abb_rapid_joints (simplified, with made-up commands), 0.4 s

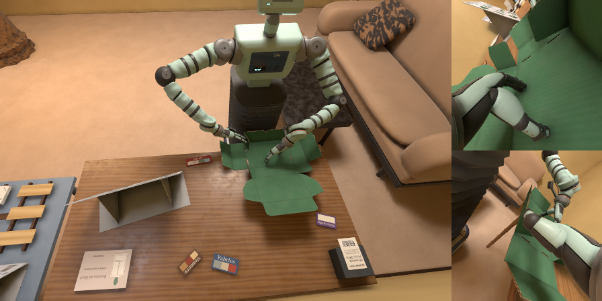R joints 62 80 -94 117 129 -19 -65, 354 -210 808, 2 13 -99, 19 97 14, 44, tips 51 68 52, 22 120 81, 0 128 87. L joints 50 36 -61 96 69 -56 14, 457 19 779, 1 -2 -100, -43 90 -2, 81, tips 14 6 103, 18 -89 104, 3 -89 105. Torso joints 244. Base. Camera 1025 -322 1769, -54 7 -84, 10 99 2
T_ROB_R: MoveAbsJ [61.7,80.0,-94.1,117.3,128.7,-19.2,-65.1], v10, fine, tool0;
T_ROB_R: g_MoveTo 43.7;
T_ROB_R: Set_thumb [50.8,67.9,52.4];
T_ROB_R: Set_index [22.2,120.4,81.3];
T_ROB_R: Set_middle [0.0,128.0,86.6];
T_ROB_L: MoveAbsJ [49.9,35.7,-61.3,95.7,69.2,-55.5,13.5], v10, fine, tool0;
T_ROB_L: g_MoveTo 80.6;
T_ROB_L: Set_thumb [13.9,6.1,102.7];
T_ROB_L: Set_index [17.6,-88.9,104.1];
T_ROB_L: Set_middle [3.5,-89.5,105.0];
Set_torso [243.7];
Set_base [0.0,0.0,0.0];

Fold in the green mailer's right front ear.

T_ROB_R: MoveAbsJ [82.0,71.2,-123.4,123.6,99.2,4.3,-42.6], v300, fine, tool0;
T_ROB_R: g_MoveTo 45.0;
T_ROB_R: Set_thumb [50.9,67.8,52.4];
T_ROB_R: Set_index [23.2,121.2,80.6];
T_ROB_R: Set_middle [3.5,129.5,85.3];
T_ROB_L: MoveAbsJ [50.0,35.1,-61.9,94.7,69.2,-56.1,13.7], v10, fine, tool0;
T_ROB_L: g_MoveTo 79.7;
T_ROB_L: Set_thumb [13.9,5.1,103.7];
T_ROB_L: Set_index [17.5,-88.7,104.3];
T_ROB_L: Set_middle [3.6,-86.4,106.4];
Set_base [0.1,0.0,0.0];
